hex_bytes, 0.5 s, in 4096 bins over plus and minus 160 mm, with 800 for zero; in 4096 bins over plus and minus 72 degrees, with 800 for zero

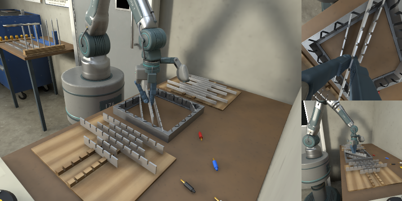R 19 395 728, 2 100 -2, 99 -1 11, 3. Base. Camera 1273, 3 47 88, 100 -6 0

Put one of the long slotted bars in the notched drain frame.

8138008537FD7FB7F9FFF800800800
